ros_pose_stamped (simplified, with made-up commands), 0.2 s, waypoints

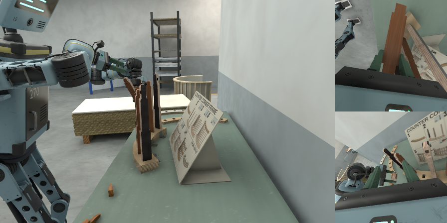R 481 7 396, 89 26 -37, 8 -90 -43, 56. L 554 121 206, 4 -40 -92, 91 -37 20, 39. Base. Camera 518 -1092 471, 16 95 -27, 98 -17 -2
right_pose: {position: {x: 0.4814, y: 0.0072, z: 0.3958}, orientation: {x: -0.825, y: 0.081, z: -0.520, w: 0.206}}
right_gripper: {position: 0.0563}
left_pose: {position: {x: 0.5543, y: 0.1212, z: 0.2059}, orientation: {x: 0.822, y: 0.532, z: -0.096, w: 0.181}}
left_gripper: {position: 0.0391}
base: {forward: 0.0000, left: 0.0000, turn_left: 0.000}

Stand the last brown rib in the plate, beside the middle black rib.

right_pose: {position: {x: 0.4762, y: 0.0262, z: 0.3733}, orientation: {x: -0.849, y: 0.161, z: -0.460, w: 0.204}}
left_pose: {position: {x: 0.5549, y: 0.1138, z: 0.2108}, orientation: {x: 0.814, y: 0.540, z: -0.107, w: 0.185}}
left_gripper: {position: 0.0291}
base: {forward: 0.0001, left: -0.0002, turn_left: 0.000}
